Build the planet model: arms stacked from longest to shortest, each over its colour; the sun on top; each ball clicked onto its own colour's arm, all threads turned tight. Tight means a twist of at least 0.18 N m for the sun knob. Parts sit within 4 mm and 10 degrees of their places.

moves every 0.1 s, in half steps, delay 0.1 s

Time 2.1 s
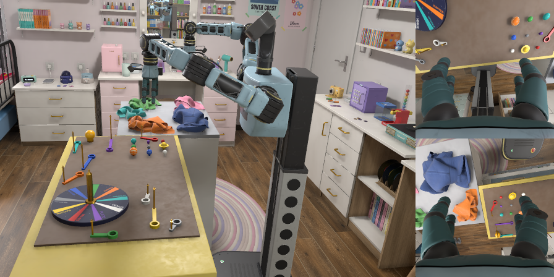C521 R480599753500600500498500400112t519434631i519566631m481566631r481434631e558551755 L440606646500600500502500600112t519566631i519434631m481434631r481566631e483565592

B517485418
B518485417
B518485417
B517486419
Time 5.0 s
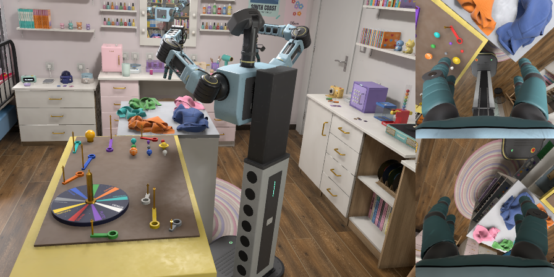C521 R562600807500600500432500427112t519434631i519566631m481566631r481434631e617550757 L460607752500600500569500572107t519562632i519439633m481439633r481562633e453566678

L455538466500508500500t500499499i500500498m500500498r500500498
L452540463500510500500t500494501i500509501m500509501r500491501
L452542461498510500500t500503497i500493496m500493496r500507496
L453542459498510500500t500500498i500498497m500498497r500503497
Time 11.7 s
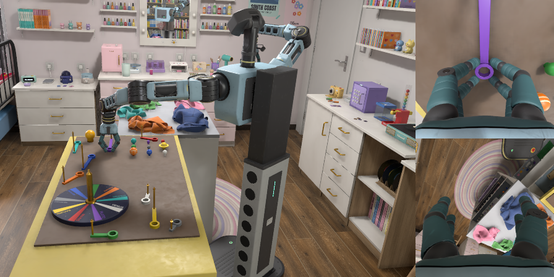C521 R562600807500600500432500427112t519434631i519566631m481566631r481434631e617550757 L386687686500600500599500517013t518514631i519485631m481483631r481515631e430602634

Lt500498499i500503499m500503499r500497499
Lt500495498i500509497m500508497r500492497
Lt500493496i500514495m500513495r500487495
Lm500512495
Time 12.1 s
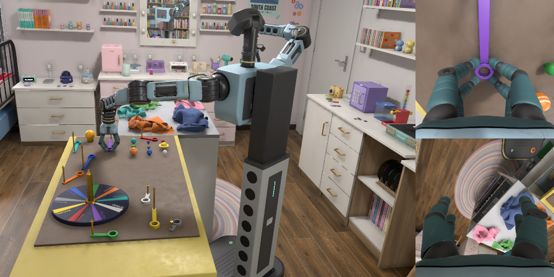C521 R562600807500600500432500427112t519434631i519566631m481566631r481434631e617550757 L386687686500600500599500517011t519513631i519486631m481485631r481513631e430602634

Lt500492497m500509496r500491496
Lm500506498r500493498
hold
hold
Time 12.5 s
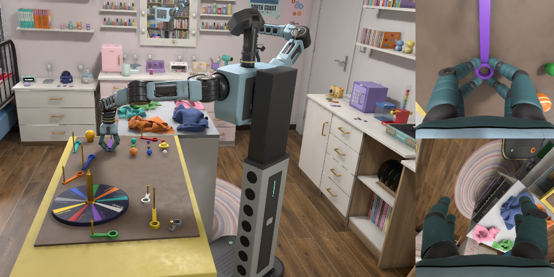C521 R562600807500600500432500427112t519434631i519566631m481566631r481434631e617550757 L385687686500600500598500517010t519512631i519487631m481488630r481510630e430602634

L498488500
L498464493500496498500
L500428477500482500500
L502406453500464500500
Re510502492 L507404423498440500500e516448397
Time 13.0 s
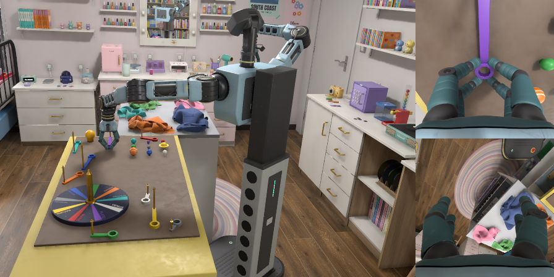C521 R562600807500600500432500427112t519434631i519566631m481566631r481434631e617550757 L386679683500600500597500523010t519512631i519486631m481488630r481510630e430597627

L509418399499420498500
L512430383499408498500
L511438377500404498500
L511440377500404498500
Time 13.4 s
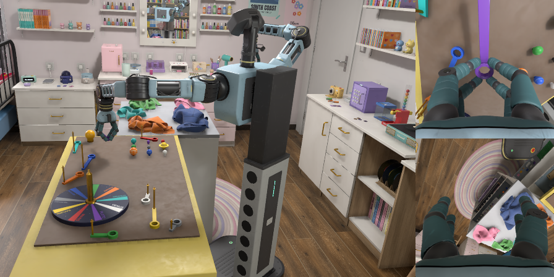C521 R562600807500600500432500427112t519434631i519566631m481566631r481434631e617550757 L388664666500600500576500565010t519512631i519486631m481488630r481510630e435592607

L511442377499402498500
L511442377499402498500
L511444377498402500500
L511454377498404500500
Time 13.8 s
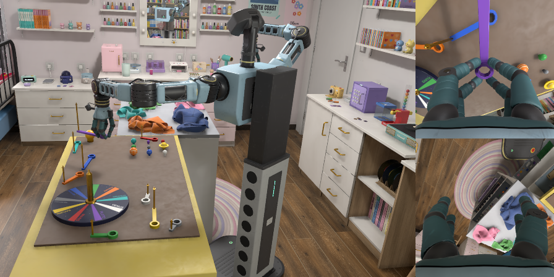C521 R562600807500600500432500427112t519434631i519566631m481566631r481434631e617550757 L390653644500600501527499596010t519512631i519486631m481488630r481510630e445594591

L513468377497404497500
L513480377499404498500e569532441
L512490375499402498500
L511498377499402498500
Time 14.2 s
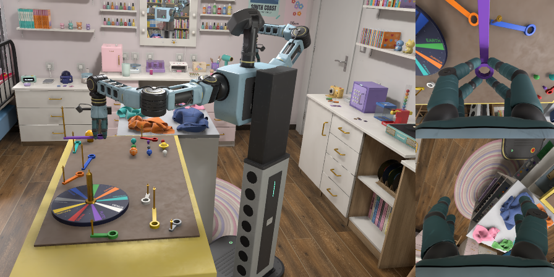C521 R562600807500600500432500427112t519434631i519566631m481566631r481434631e617550757 L392646622500600501470499595010t519512631i519486631m481488630r481510630e455598580

L513500377499402498500
L513500377498404500500
L514500375498404500500e555524471
L512500375496404499500e552522476
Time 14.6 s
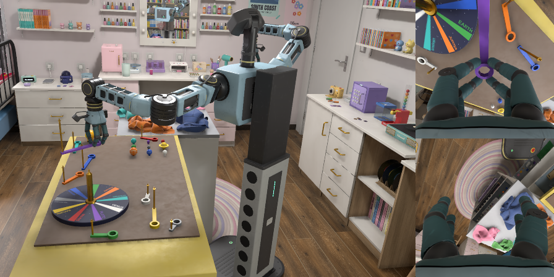C521 R562600807500600500432500427112t519434631i519566631m481566631r481434631e617550757 L394646600500600501422499563010t519512631i519486631m481488630r481510630e465602575

L511500377498402500500e544520480
L513500377498402500500e539514483
L513502377498404500500e532514488
L512506381499408498500t499493497i501513495m501506498r501494498
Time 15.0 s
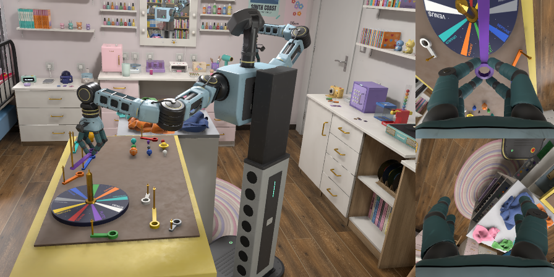C521 R562600807500600500432500427112t519434631i519566631m481566631r481434631e617550757 L396645578500600501400500509010t519512631i519486631m481488630r481510630e470604572

L512512389498414500500
L510514414498432500500
L505514439496452499500
L503510466498472500500
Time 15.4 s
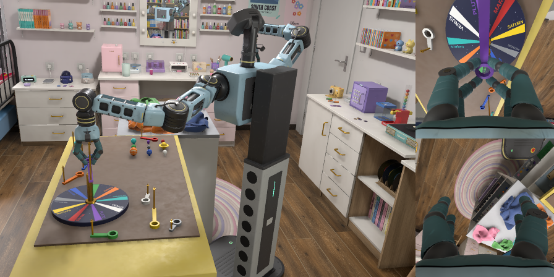C521 R562600807500600500432500427112t519434631i519566631m481566631r481434631e617550757 L398647560500600501407500462010t519512631i519486631m481488630r481510630e471604572

L500506485498486500500
L499502496
L498502500498498500500
hold
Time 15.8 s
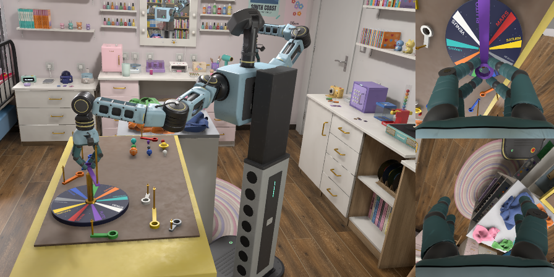C521 R562600807500600500432500427112t519434631i519566631m481566631r481434631e617550757 L398648557500600500411500454010t519512631i519486631m481488630r481510630e471604572

Li501513495m501505498r501494498
L500502502
Li501513494m501505498r501495497
Li501513494m501505498r501495497
Li501513494m501505498r501495498
Li501513494m501505498r501494498
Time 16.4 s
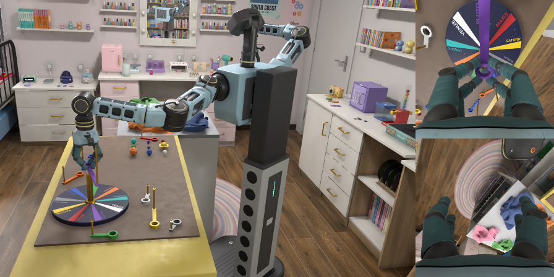C521 R562600807500600500432500427112t519434631i519566631m481566631r481434631e617550757 L399648557500600500412500453009t519512631i519487631m481489630r481510630e471604572

Li501513495m501505498r501494498
Li501513495m501505498r501494498
Li501513495m501505498r501494498
Li501513494m501505498r501494498
Li501513494m501505498r501494498
L500500502i501513494m501505498r501494498
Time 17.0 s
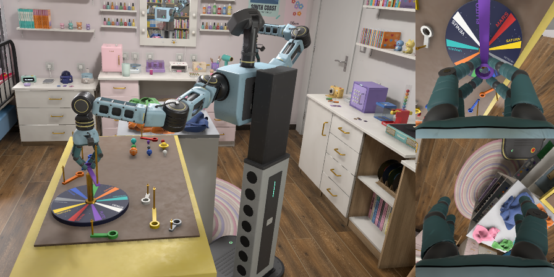C521 R562600807500600500432500427112t519434631i519566631m481566631r481434631e617550757 L399648557500600500412500453009t519512631i519487631m481489630r481510630e471604572

Li501513495m501505498r501494498
Li501513495m501505498r501494498
Li501513495m501505498r501494498
Li501513495m501505499r501494498
Li501513495m501504499r501494498
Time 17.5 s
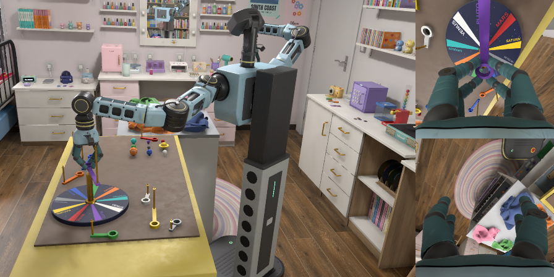C521 R562600807500600500432500427112t519434631i519566631m481566631r481434631e617550757 L399647557500600500412500453009t519512631i519487631m481489630r481510630e471604572

L499508506i501514494m501505498r501495497
L499522512500502500500i501514494m502505498r501495498
L501540513i501514494m502505498r502495498e516516496
L499560510500502500500i501514494m502505498r502495498e517522498
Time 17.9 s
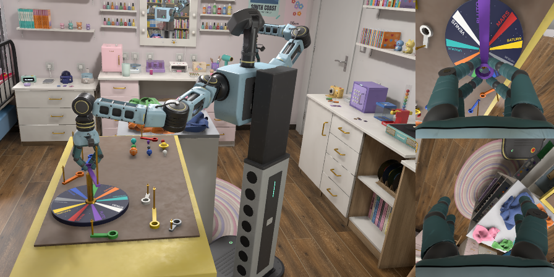C521 R562600807500600500432500427112t519434631i519566631m481566631r481434631e617550757 L399651558500600500411500454009t519512631i519487631m481489630r481510630e472605572

L499572504i502514494m502505498r502495498e517520498
L500580502i502514494m502505498r502495498e513520499
L499578504i502513494m502504498r502495498e515518500
L499572504i502513494m502504498r502495498e510518501
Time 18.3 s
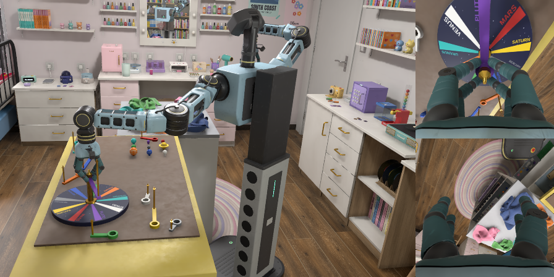C521 R562599807500600500432500427112t519434631i519566631m481566631r481434631e617550757 L399664558500600500411500454009t519512631i519487630m481489630r481510630e472608572

L499560504i502513494m502504498r502494498
L500546502t499492497i502513495m502504499r502494498
L499530504i502513495m502504499r502494498
Li502513495m502504499r502494498
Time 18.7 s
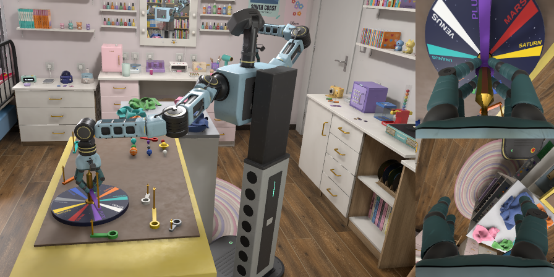C521 R562600807500600500432500427112t519434631i519566631m481566631r481434631e617550757 L399672558500600500411500454009t519513631i519487630m481489630r481510630e472610573

Li502513495m502504499r502494498
Li502513495m502504499r502495498
Li502513494m502504498r502495498
Li502513494m502504498r502494498
Lt499496498i501507497m501502499r501497499
Lt500499500i500500501m500500501r500500499
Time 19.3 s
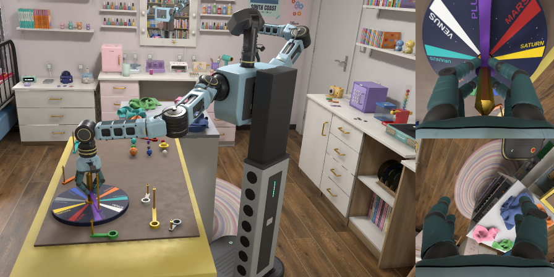C521 R562599807500600500432500427112t519434631i519566631m481566631r481434631e617550757 L399673558500600500411500454010t519513631i519487630m481489630r481510630e472610573

Lt500502500i500498500m500498500r500502500
Lt500504500i500496500m500496500r500504500
Lt500508500i500492500m500490500r500510501
Lt499508500i500491500m500489501r500512501
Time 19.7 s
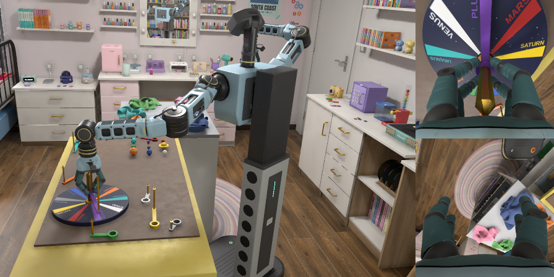C521 R562600807500600500432500427112t519434631i519566631m481566631r481434631e617550757 L399673558500600500411500454019t519518631i519482631m481485630r481515631e472610573

Lt499507500i500494500m500493501
Lt500502500i500498500r500504500
Lt500499500i500501500
Lr500499500
hold
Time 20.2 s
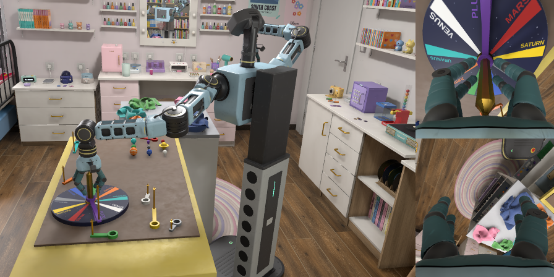C521 R562600807500600500432500427112t519434631i519566631m481566631r481434631e617550757 L399673558500600500411500454028t519522631i519478631m481478631r481522631e472610573

hold
L498492501
L498470501
L498438501
L500404502500502500500e510488492
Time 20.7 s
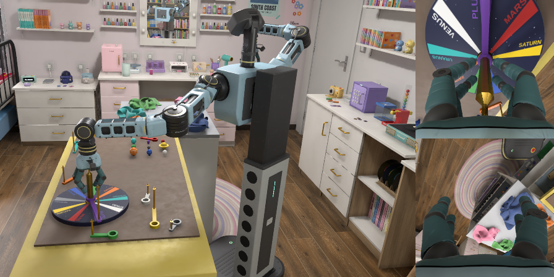C521 R562600807500600500432500427112t519434631i519566631m481566631r481434631e617550757 L399668558500600500411500454028t518522631i519478631m481478631r481522631e472608572

L498382510500508500500
L495376521500520500500
L488394540498538500500
L480426561499558498500
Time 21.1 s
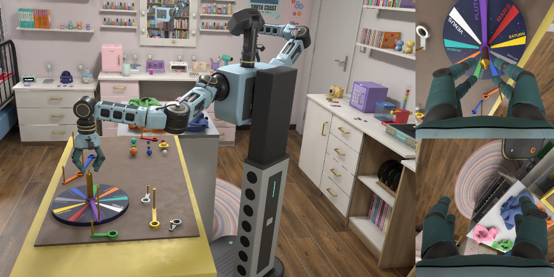C521 R562600807500600500432500427112t519434631i519566631m481566631r481434631e617550757 L398647561499600500407499464028t518522631i519478631m481478631r481522631e472604572

L476462578499576498500
L473490590500586498500
L471506596500592500500
L471512596502594500500
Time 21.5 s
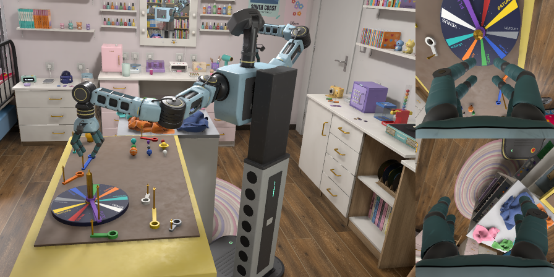C521 R562600807500600500432500427112t519434631i519566631m481566631r481434631e617550757 L394643576500600499401500513028t518522631i519478631m481478631r481522631e467601573

L473514596502594500500
L473516596502594500500
L473516596500594500500
L471514596500594500500
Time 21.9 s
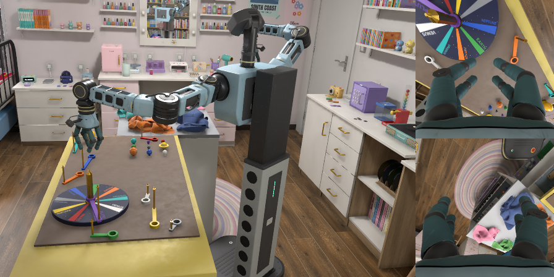C521 R562600807500600500432500427112t519434631i519566631m481566631r481434631e617550757 L389645592500600499424500565028t518522631i519478631m481478631r481522631e462598576

L471514598500594500500e467494523
L471514596502594500500e464498526
L471516596502592500500
L471514596502592500500
